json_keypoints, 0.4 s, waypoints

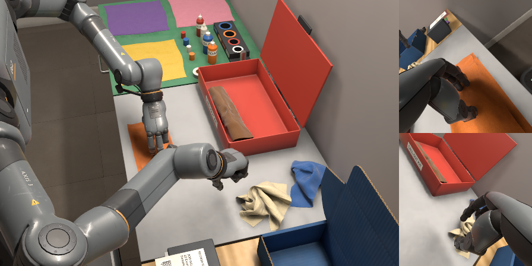R 557 -230 120, 8 4 -100, 88 46 9, 20, tips 17 21 124, 26 72 125, 6 44 75, -13 40 67. L 416 30 21, 0 1 -100, 1 100 1, 43, tips 17 -17 124, 26 -77 125, 6 -77 124, -13 -40 67. Base. Camera 300 -844 971, 20 67 -72, 96 -28 1
{"right": {"points": [547.6, -234.7, 239.2, 539.7, -239.4, 117.8, 574.9, -220.9, 121.4], "thumb": [16.9, 21.3, 123.5], "index": [25.7, 71.5, 125.2], "middle": [5.6, 44.0, 74.7], "ring": [-13.1, 40.4, 66.7]}, "left": {"points": [416.1, 29.1, 141.1, 416.5, 62.0, 21.4, 415.8, -1.3, 20.8], "thumb": [16.9, -17.2, 123.6], "index": [26.2, -76.7, 124.7], "middle": [5.6, -77.3, 124.3], "ring": [-13.1, -40.0, 67.0]}, "base": [0.0, 0.0, 0.000]}

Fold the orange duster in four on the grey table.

{"right": {"points": [548.0, -235.2, 239.4, 540.0, -239.9, 118.1, 575.4, -221.3, 121.7], "thumb": [16.9, 21.2, 123.3], "index": [26.0, 71.5, 125.2], "ring": [-13.3, 40.5, 66.4]}, "left": {"points": [416.0, 29.1, 135.1, 416.7, 62.2, 15.4, 415.7, -1.5, 14.8], "thumb": [16.8, -16.8, 123.5], "index": [26.4, -76.2, 124.7], "middle": [5.6, -77.2, 124.3], "ring": [-13.4, -40.5, 66.5]}}
